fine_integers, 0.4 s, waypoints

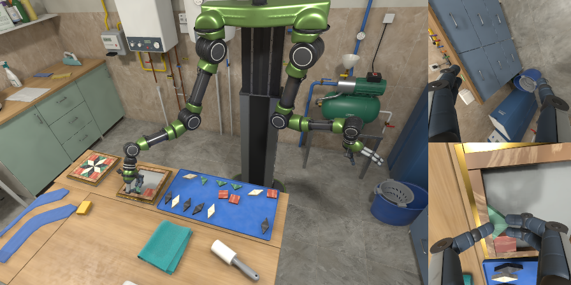R 577 -532 890, 1 0 -100, -100 -2 -1, 16, tips 0 -17 129, 12 17 131, -12 16 131. L 156 584 952, 17 68 -71, -48 -58 -66, 126, tips 0 75 145, 12 -74 147, -12 -74 147. Base. Camera 1182 211 1874, -70 -30 -65, -32 94 -9
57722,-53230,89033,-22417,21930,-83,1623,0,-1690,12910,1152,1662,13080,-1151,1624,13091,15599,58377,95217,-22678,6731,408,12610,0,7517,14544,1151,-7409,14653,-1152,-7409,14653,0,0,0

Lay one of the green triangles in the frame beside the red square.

57729,-53053,88963,-22437,21918,-108,139,0,-790,12410,1152,1052,12772,-1151,1013,12782,15611,58373,95213,-22683,6733,408,12610,0,7519,14543,1152,-7410,14652,-1151,-7410,14652,6,11,2
